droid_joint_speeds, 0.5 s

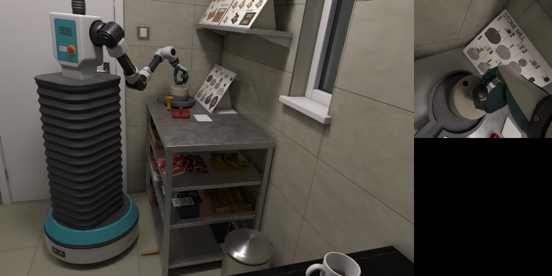R joints 35 -2 90 -18 -90 23, 583 -265 1002, 0 0 -100, 89 -46 0, 43, tips 15 18 124, 23 76 125, 6 76 125, -10 41 63, -22 39 58. Torso joints 406. Base. Camera -1176 -1222 1390, 86 35 -36, 41 -91 8

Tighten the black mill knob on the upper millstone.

[-0.01, 0.06, 0.05, 0.19, 0.00, -0.21, 0.55, 0.000, 0.000, 0.000, 0.000, 0.000, 0.000, 0.000, 0.000, 0.000, 0.000, 0.000, 0.003, 0.000, 0.000, 0.002, 0.000, 0.000, 0.000, 0.000]
